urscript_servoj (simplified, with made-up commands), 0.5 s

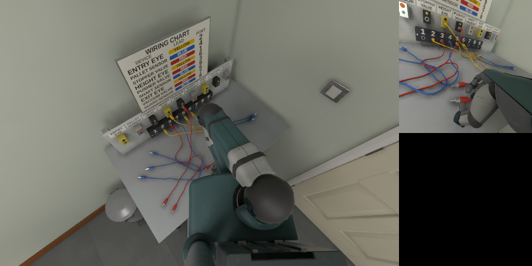R joints -22 99 142 -107 37, 230 102 21, 10 42 -90, 99 -12 5, 16, tips 17 25 107, 17 69 107, 7 43 75. Torso joints 859. Camera 5 172 941, 47 -1 -88, -2 -100 0
servoj([-0.3794, 1.7283, 2.4736, -1.8753, 0.6374])
rq_move(213)
set_thumb([0.017, 0.025, 0.107])
set_index([0.017, 0.069, 0.107])
set_middle([0.007, 0.043, 0.075])
set_torso([0.859])

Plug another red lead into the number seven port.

servoj([-0.3914, 1.7052, 2.4897, -1.8383, 0.5617])
rq_move(212)
set_thumb([0.016, 0.024, 0.106])
set_middle([0.006, 0.043, 0.075])
